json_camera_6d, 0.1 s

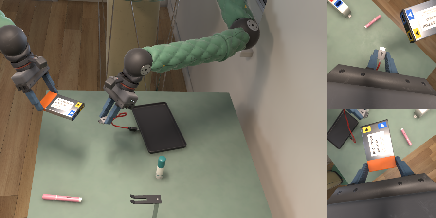R -365 -32 1252, 34 78 52, -33 62 -72, 75. L -182 27 1271, -51 80 32, -59 -60 54, 21. Camera 1909, 12 -73 -68
{"right": {"position": [-0.365, -0.032, 1.252], "rotation": [0.880, -0.075, -0.469, -0.330, 0.615, -0.716], "gripper": 0.075}, "left": {"position": [-0.182, 0.027, 1.271], "rotation": [-0.623, -0.084, -0.777, -0.594, -0.596, 0.541], "gripper": 0.021}}

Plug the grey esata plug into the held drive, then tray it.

{"right": {"position": [-0.367, -0.027, 1.242], "rotation": [0.902, -0.135, -0.411, -0.238, 0.639, -0.732], "gripper": 0.065}, "left": {"position": [-0.186, 0.019, 1.262], "rotation": [-0.699, -0.171, -0.695, -0.454, -0.644, 0.615], "gripper": 0.000}}
